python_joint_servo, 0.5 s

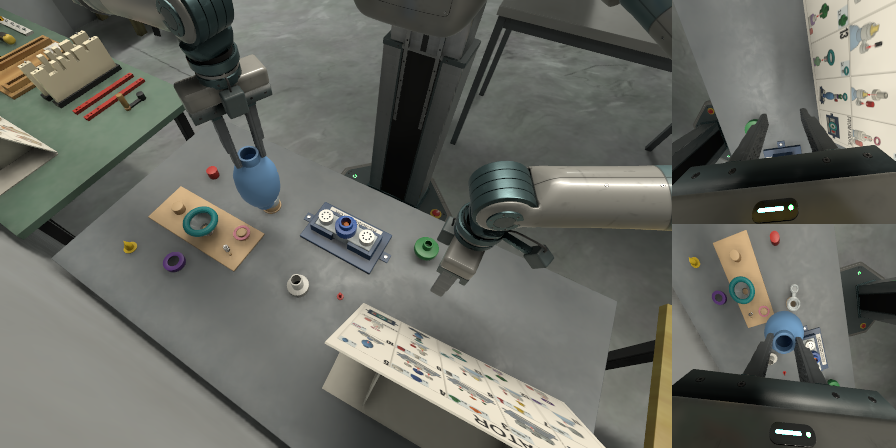R joints 80 33 -82 120 -97 97 21, 500 -115 265, 0 -1 -100, -91 42 -1, 39. L joints 62 59 -85 124 -113 82 -25, 459 303 121, 0 0 -100, 100 0 0, 60. Torso joints 760. Base. Camera 767 260 713, -43 -29 -86, -53 85 -2
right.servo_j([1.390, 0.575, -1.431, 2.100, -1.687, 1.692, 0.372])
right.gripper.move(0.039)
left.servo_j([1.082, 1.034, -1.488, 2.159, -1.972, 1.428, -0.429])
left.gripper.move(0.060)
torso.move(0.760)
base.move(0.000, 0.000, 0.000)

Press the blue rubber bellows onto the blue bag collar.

right.servo_j([1.380, 0.260, -1.478, 2.067, -1.715, 1.704, 0.615])
right.gripper.move(0.029)
left.servo_j([1.080, 1.034, -1.488, 2.158, -1.974, 1.425, -0.430])
torso.move(0.761)
